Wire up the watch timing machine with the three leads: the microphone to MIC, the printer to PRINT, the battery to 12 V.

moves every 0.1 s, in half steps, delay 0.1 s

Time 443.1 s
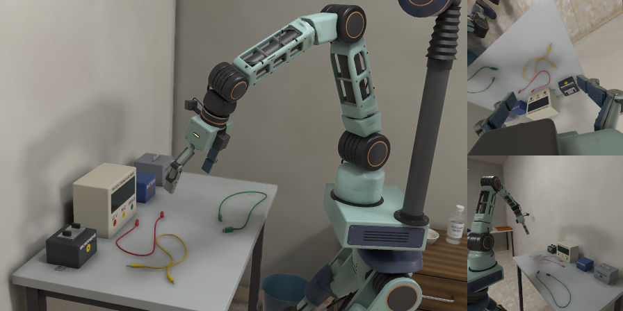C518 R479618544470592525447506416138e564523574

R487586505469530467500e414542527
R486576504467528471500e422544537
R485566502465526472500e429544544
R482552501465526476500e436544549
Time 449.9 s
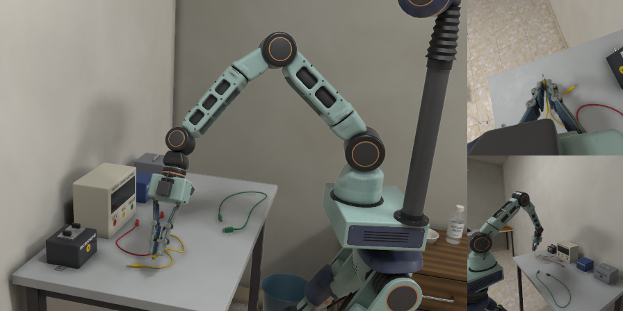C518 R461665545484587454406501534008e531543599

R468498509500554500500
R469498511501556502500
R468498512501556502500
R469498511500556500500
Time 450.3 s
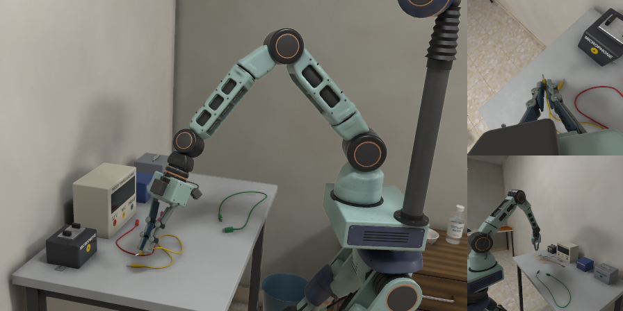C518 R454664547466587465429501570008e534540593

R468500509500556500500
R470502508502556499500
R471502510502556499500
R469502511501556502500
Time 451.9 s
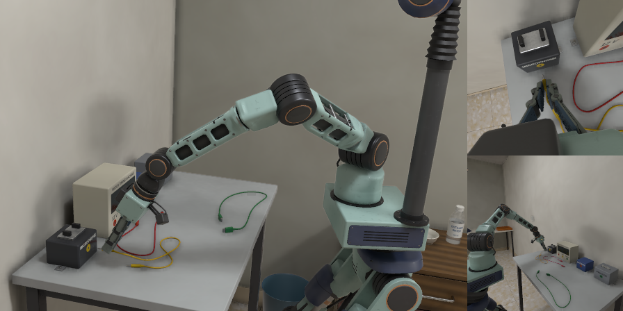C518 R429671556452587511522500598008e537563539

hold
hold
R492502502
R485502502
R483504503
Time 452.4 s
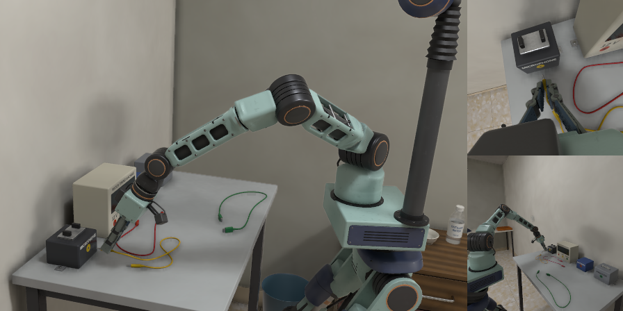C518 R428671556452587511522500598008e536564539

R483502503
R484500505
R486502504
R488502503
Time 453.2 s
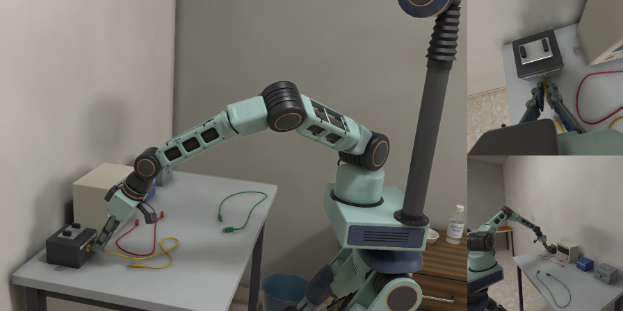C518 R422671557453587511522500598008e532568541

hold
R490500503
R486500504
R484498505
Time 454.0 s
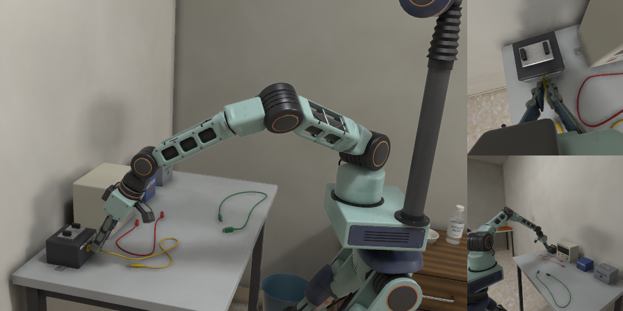C518 R421671558453588510522500598008e531569542

R471496510
R476496510
hold
hold
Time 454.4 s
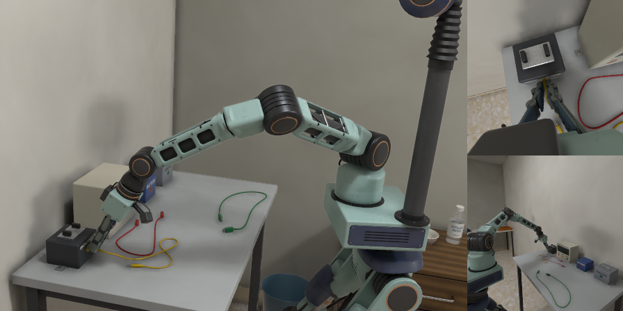C518 R419672558453588511522500597008e530571542

hold
R487496505500500504500
R495498503499500503500
R500500500501500502500
R503500498
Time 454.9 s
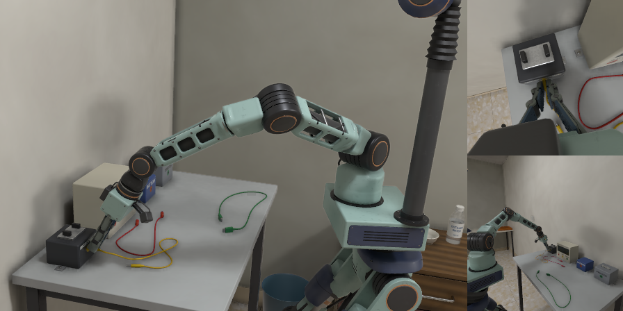C518 R419672558453588510522500598008e530570542

R504500500500500500500
hold
hold
R502500499502500499511
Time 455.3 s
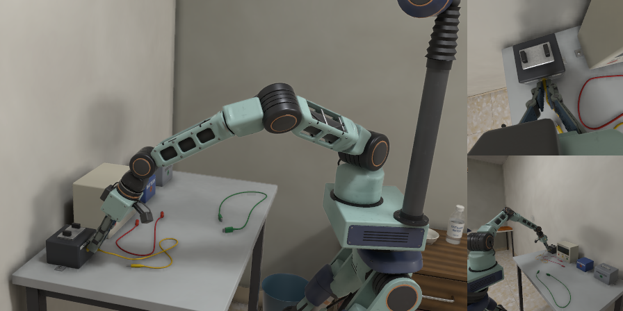C518 R419672558453587510522500598008e530569542

R500500500
R498500501500500500500
R501498502
R515482498
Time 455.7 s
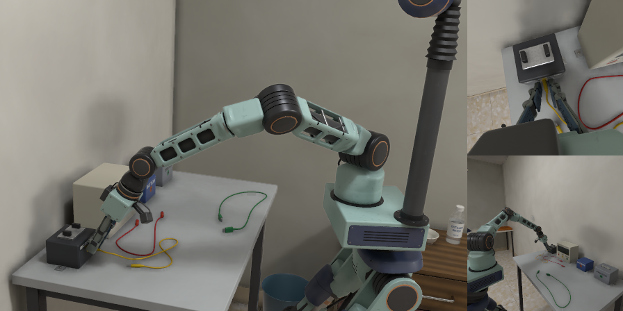C518 R419672558453588511522500598019e530570542

R533464492500496500500
R558456489500488500500
R579462488500478500500
R592482490499474498500e548412534
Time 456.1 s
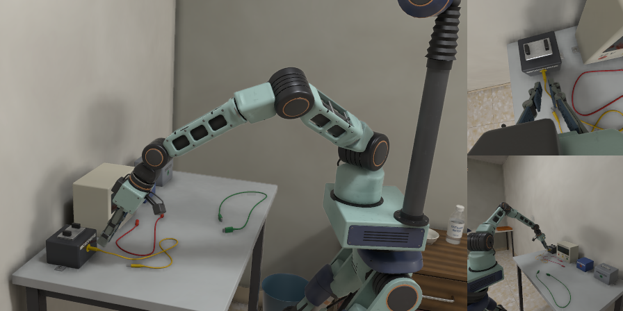C518 R429664556452587507516500599019e536560542

R596502490501472497496
R586516489501476497500
R566524494501482497500
R536534498501490497500
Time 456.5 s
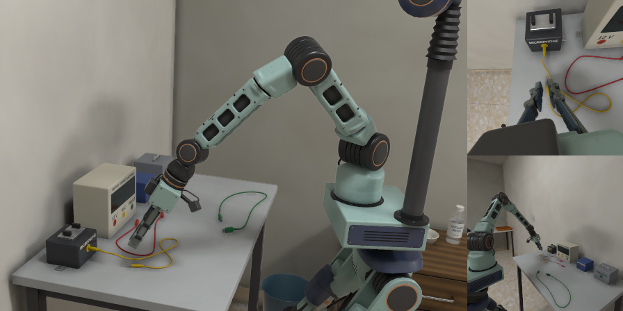C518 R448665554452587498496500600015e545543552

R511540498499496498500
R495536499
R489528502
R491518501
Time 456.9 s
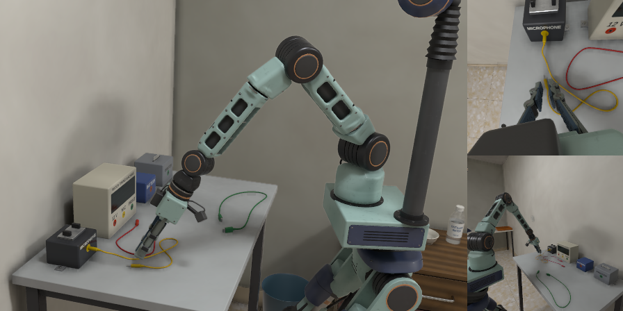C518 R450672553452588496493500600015e541543558

R494508501
R497504499
R497504499
hold
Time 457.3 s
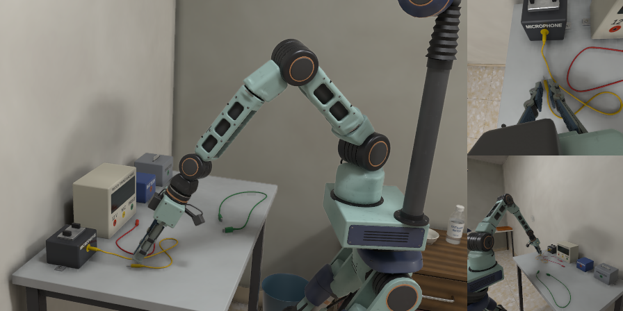C518 R449674553452588496493500600015e538545558

hold
hold
R500512500500498500500
R499524498
R499526498
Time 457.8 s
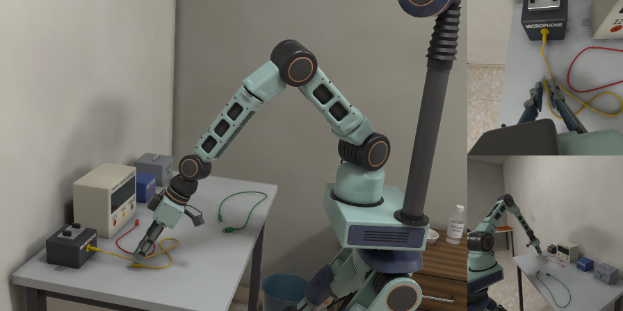C518 R449676554452588496492500600015e537545559

R500520500
R500512500
hold
hold
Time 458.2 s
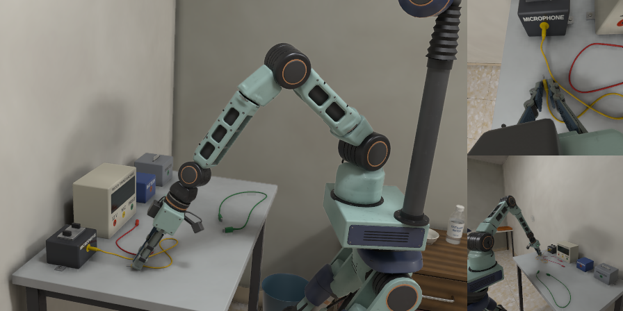C518 R449680553452588496492500600015e534547561

R498504501499498498485
hold
R499506498500500500500
R500504496
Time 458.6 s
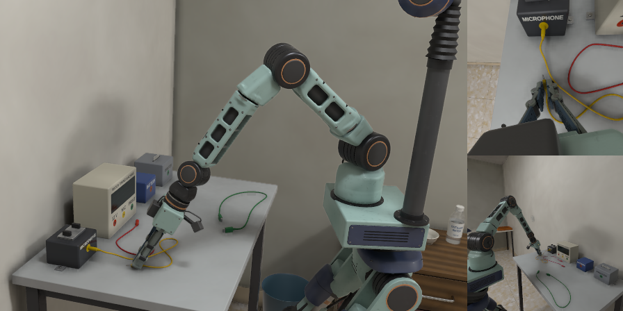C518 R449680554453588495492501600009e534547561

hold
hold
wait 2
R499478498
R500454504
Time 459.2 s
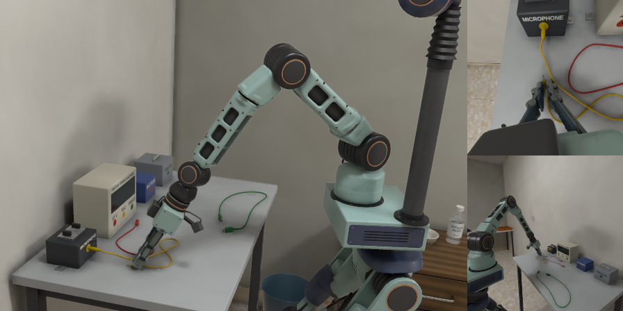C518 R449680554452588496492500600008e534548561

R501438525500506500500
R503442545500510500500
R502456573500514500500
R501476597500516500500
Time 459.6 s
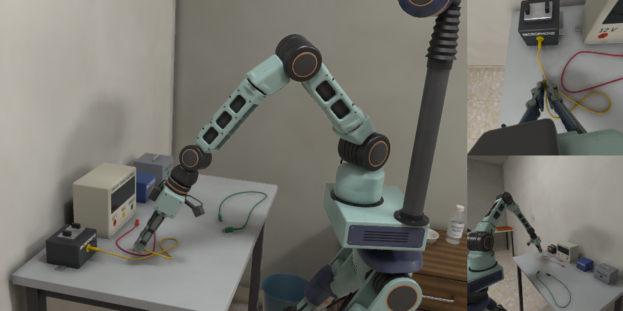C518 R449668559452588497495501600008e541541560

R500490607500518500500
R501494608502518499500
R503498607502518499500e490496538
R499500605500516500500e488500542
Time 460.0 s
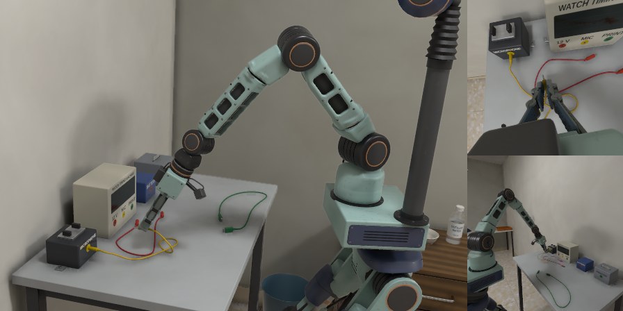C518 R449664581452588504509500600008e541537570

R492506605500516500500e481506546
R484510595501514502500e474512543
R473518569503508501500e470520532
R468524540502504499500e466528520
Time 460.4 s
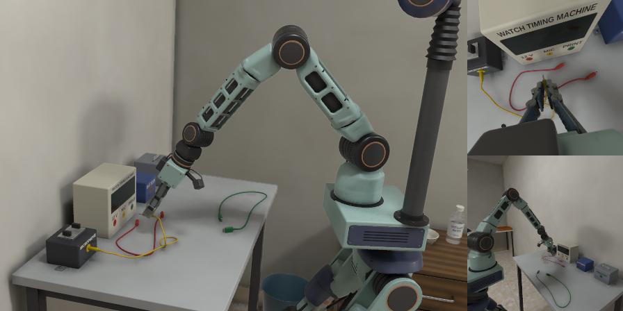C518 R448665604453588509520501598008e537538580

R468522521e471526510
R476514510e480520505
R484508505e488512503
R490504503e493508504
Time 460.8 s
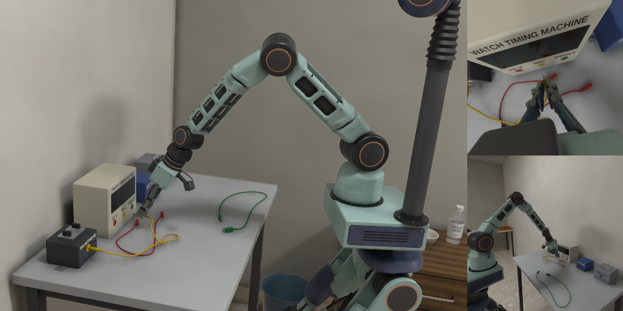C518 R441670610454588510522500598008e531544582

R494504501e497504502
R497502502e497504499
Re498502501
hold
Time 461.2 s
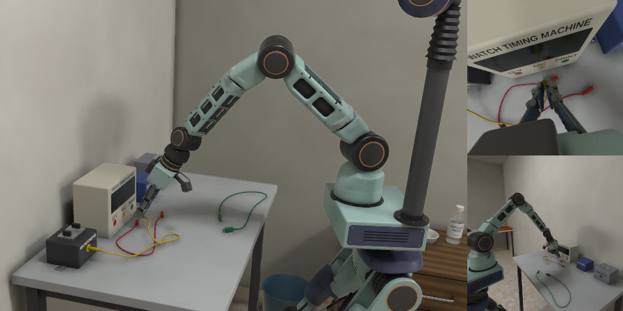C518 R440671610454588511522500598008e529545583

hold
R499500498
hold
R494500501
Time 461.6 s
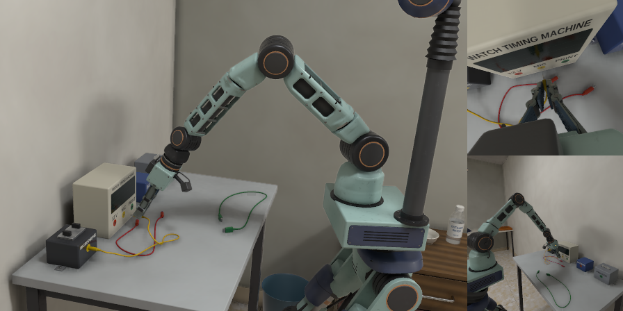C518 R440671610454588510522500598008e529545583

R487502505
R484502505
R486502504e492510495
R488500503e492508495
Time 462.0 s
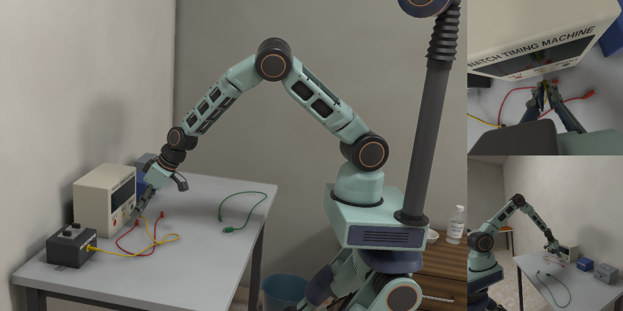C518 R437671611454588510522500598008e528547582

R486500504e494508497
R489500504e495508499
R490500503e496506498
Re497504499
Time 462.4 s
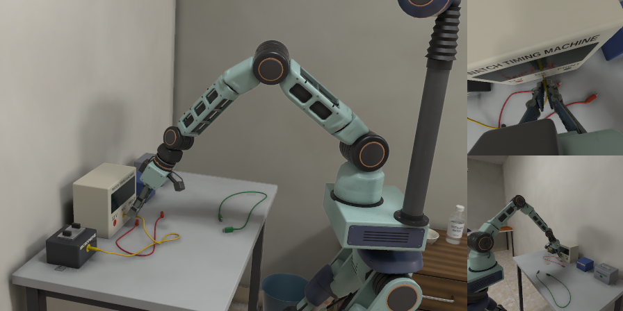C518 R435671612454588510522500598008e526549582

hold
R497498502
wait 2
R492498502
R486498504500500504500
R483498503
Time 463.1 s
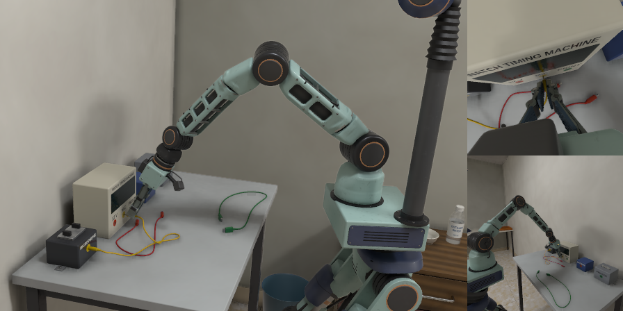C518 R434671612454588510522500598008e526550581

R481496504500500504500
R480494505501500506500
R475494505
R472494507502500508500
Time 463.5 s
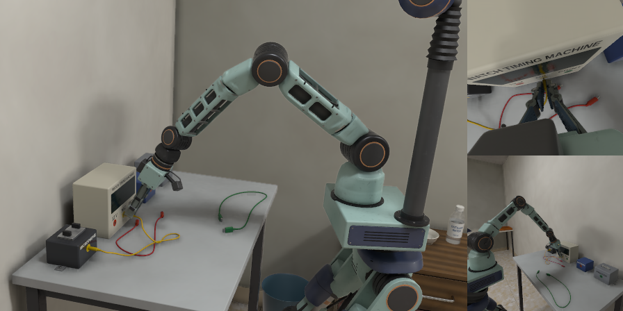C518 R433671612453588510522501598008e525550582

R469492507
hold
R476492507
hold
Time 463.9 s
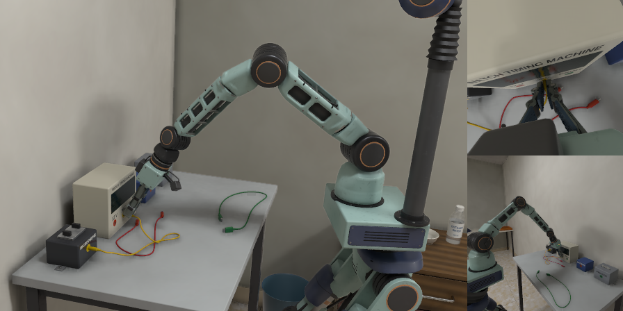C518 R432671613453588510521501598008e525551582

hold
R486496504503502505500
R494498501501502502500
R501500502500500500500
R504500500
hold
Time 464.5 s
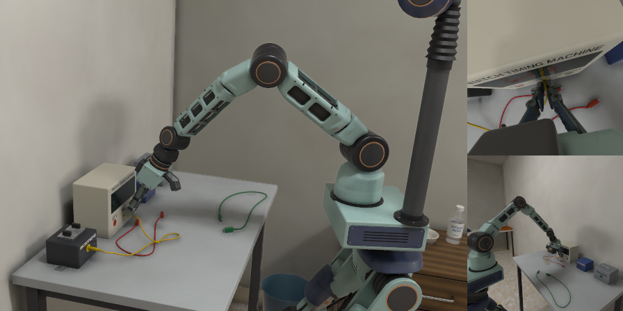C518 R432671612453588510522500598008e525551582

R504500500
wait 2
R503500501499500498510
R500500500
R500500500500500500500
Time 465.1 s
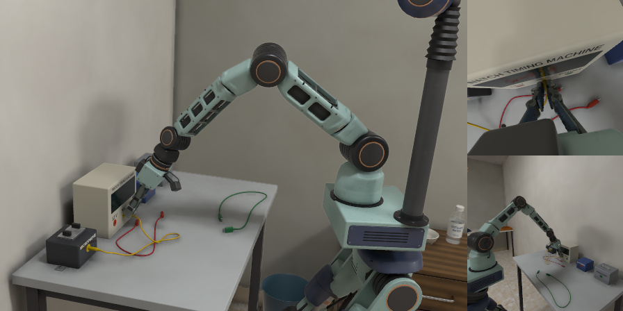C518 R432671613453588510522500598008e525550582

R501498497
R509482499500506500500
R516466500499516498500
R519468500494532494500
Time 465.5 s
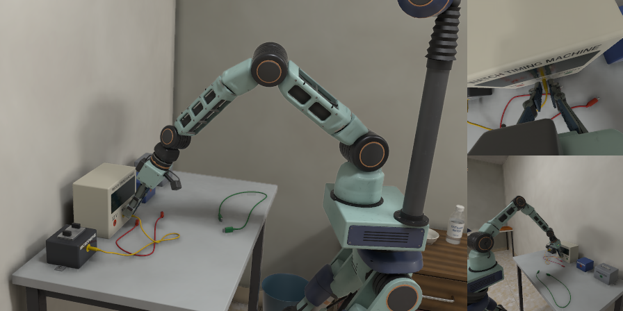C518 R432671613453588510522501597018e526549581

R515478503490546494500
R512486505489554493500
R515488505489556493500e496540430
R516492507488556495500e495538445
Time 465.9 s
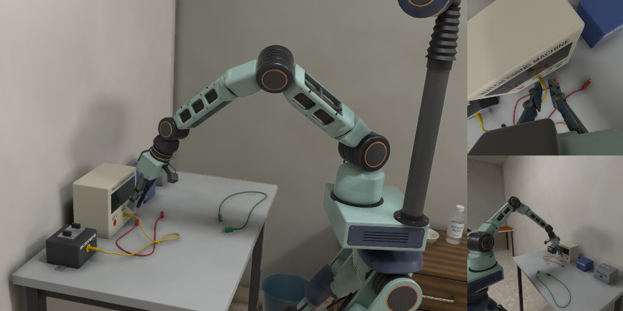C518 R436664613462591518553505585018e528552566

R515498510487554498500e492534463
R511506514488556500500
R503514512488554500500
R498520508487554501500
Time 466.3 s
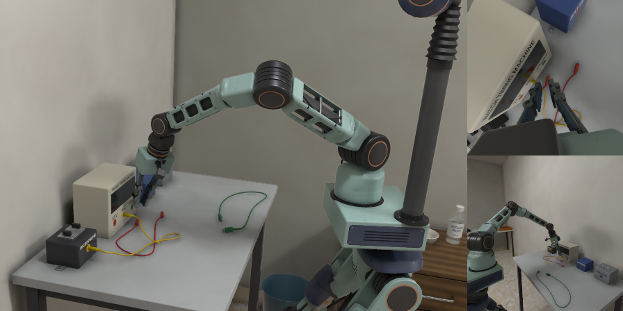C518 R439663615473593524583510555018e526560557

R496520509488552503500
R493522509490544503500
R492524507493534504500
R492528510497520502500
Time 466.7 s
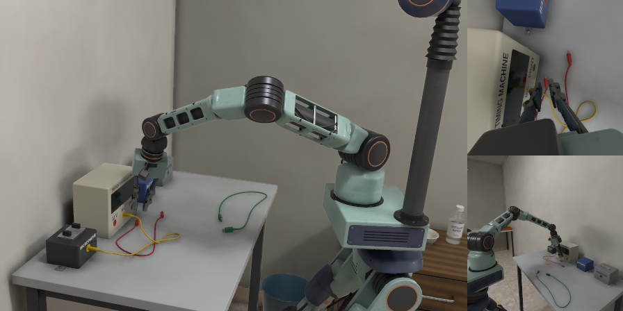C518 R439668617481595524597515519018e522569556

R493528509
R494520506
R497510502
R500506500
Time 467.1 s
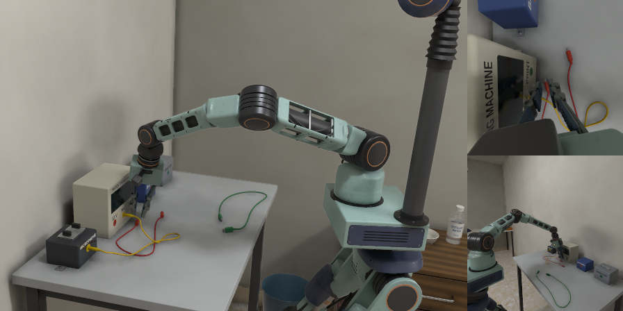C518 R437673619482595524598516510018e519574558

R500504500
R500502500
hold
R500500500
hold
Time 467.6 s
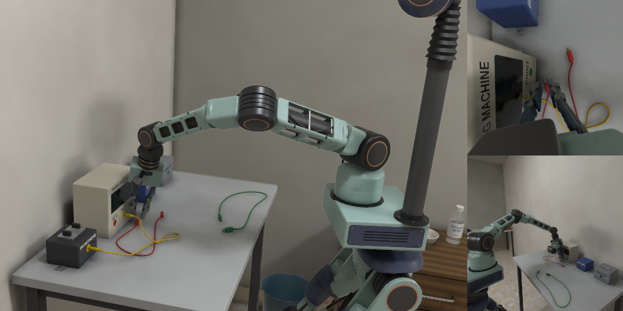C518 R437674619482595524598516510018e518574558

R500502500
R501510502
R501520506500502500500
R500522507
R498518504
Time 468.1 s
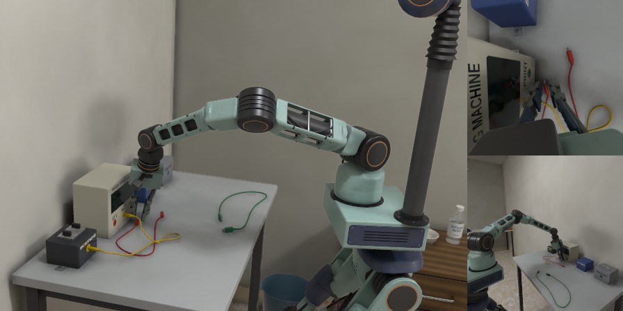C518 R437676619482595524598516510018e518575558

R498510501
hold
hold
R501500502500500500490
hold
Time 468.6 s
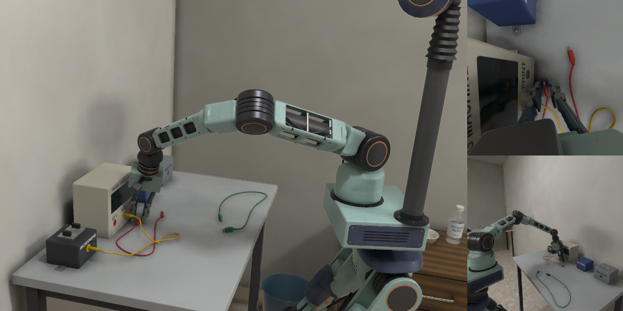C518 R437679620482595525598516509018e517577559

hold
hold
hold
hold
R506496522e498498508
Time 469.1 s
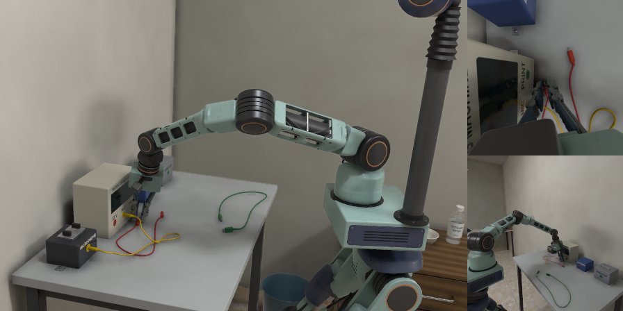C518 R437679620482595525598516509010e517577559

R513494546500498500500e496490521
R518494566500494500500e494482536
R520498574498490501500e491478547
R521500578498488501500
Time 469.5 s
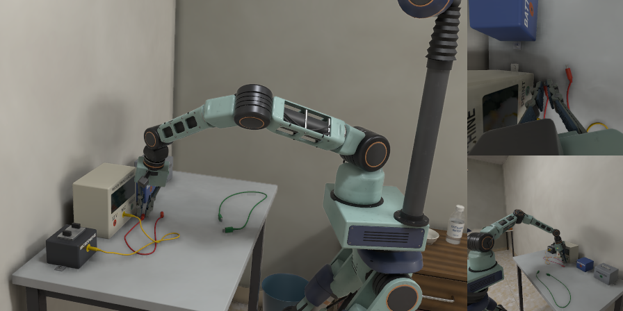C518 R440678631481595524598516512010e516575564

R520498581500488500500
R521500578500490500500
R520500577500490500500
R518502570500490500500
